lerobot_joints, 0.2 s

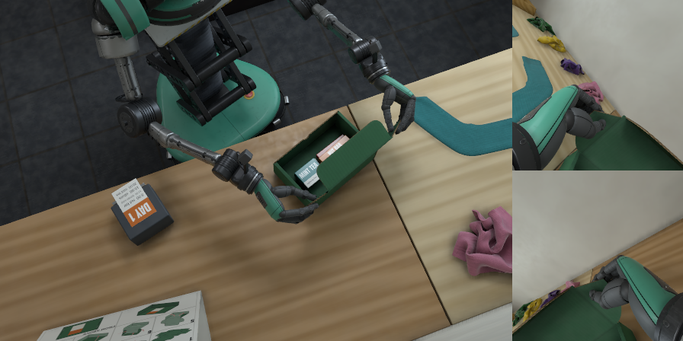R joints 50 22 -23 82 33 -32 83, 752 -127 986, 53 81 -23, 83 -55 -1, 4, tips 15 35 124, 21 55 126, 4 52 126, -12 56 121, -28 59 109. L joints 41 16 -12 92 17 -40 87, 733 163 986, 65 -72 -24, -74 -67 1, 2, tips 15 -35 124, 21 -53 125, 4 -52 125, -12 -56 121, -28 -54 110. Torso joints 201. Base. Camera 991 -397 2180, -30 17 -94, 61 79 -5
{"right_j1.pos": 49.6, "right_j2.pos": 22.0, "right_j3.pos": -23.1, "right_j4.pos": 82.2, "right_j5.pos": 32.5, "right_j6.pos": -32.5, "right_j7.pos": 83.2, "right_grip.pos": 4, "right_thumb_x.pos": 15.3, "right_thumb_y.pos": 34.9, "right_thumb_z.pos": 124.5, "right_index_x.pos": 21.1, "right_index_y.pos": 55.4, "right_index_z.pos": 126.0, "right_middle_x.pos": 4.2, "right_middle_y.pos": 52.0, "right_middle_z.pos": 125.7, "right_ring_x.pos": -12.1, "right_ring_y.pos": 56.2, "right_ring_z.pos": 121.4, "right_little_x.pos": -27.8, "right_little_y.pos": 58.9, "right_little_z.pos": 108.8, "left_j1.pos": 40.9, "left_j2.pos": 15.8, "left_j3.pos": -11.8, "left_j4.pos": 91.9, "left_j5.pos": 16.6, "left_j6.pos": -39.7, "left_j7.pos": 87.1, "left_grip.pos": 2, "left_thumb_x.pos": 15.2, "left_thumb_y.pos": -34.8, "left_thumb_z.pos": 124.3, "left_index_x.pos": 21.3, "left_index_y.pos": -52.5, "left_index_z.pos": 125.4, "left_middle_x.pos": 3.9, "left_middle_y.pos": -51.5, "left_middle_z.pos": 125.4, "left_ring_x.pos": -12.0, "left_ring_y.pos": -55.5, "left_ring_z.pos": 121.3, "left_little_x.pos": -28.2, "left_little_y.pos": -53.7, "left_little_z.pos": 109.8, "t1.pos": 200.7, "forward.pos": 0.0, "left.pos": 0.0, "turn_left.pos": 0.0}

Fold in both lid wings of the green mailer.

{"right_j1.pos": 43.0, "right_j2.pos": 13.4, "right_j3.pos": -17.0, "right_j4.pos": 90.4, "right_j5.pos": 8.5, "right_j6.pos": -39.7, "right_j7.pos": 95.7, "right_grip.pos": 0, "right_thumb_x.pos": 15.3, "right_thumb_y.pos": 42.9, "right_thumb_z.pos": 122.5, "right_index_x.pos": 21.1, "right_index_y.pos": 51.4, "right_index_z.pos": 124.0, "right_middle_x.pos": 4.2, "right_middle_y.pos": 51.0, "right_middle_z.pos": 124.7, "right_ring_x.pos": -12.1, "right_ring_y.pos": 48.2, "right_ring_z.pos": 121.4, "right_little_x.pos": -27.8, "right_little_y.pos": 58.9, "right_little_z.pos": 108.6, "left_j1.pos": 36.9, "left_j2.pos": 9.0, "left_j3.pos": -11.3, "left_j4.pos": 98.3, "left_j5.pos": -4.5, "left_j6.pos": -45.5, "left_j7.pos": 99.0, "left_grip.pos": 0, "left_thumb_x.pos": 15.2, "left_thumb_y.pos": -40.8, "left_thumb_z.pos": 122.3, "left_index_x.pos": 20.3, "left_index_y.pos": -48.5, "left_index_z.pos": 123.5, "left_middle_x.pos": 3.9, "left_middle_y.pos": -51.5, "left_middle_z.pos": 124.4, "left_ring_x.pos": -12.0, "left_ring_y.pos": -47.5, "left_ring_z.pos": 121.3, "left_little_x.pos": -27.1, "left_little_y.pos": -51.1, "left_little_z.pos": 108.7, "t1.pos": 200.2, "forward.pos": 0.1, "left.pos": 0.0, "turn_left.pos": 0.0}
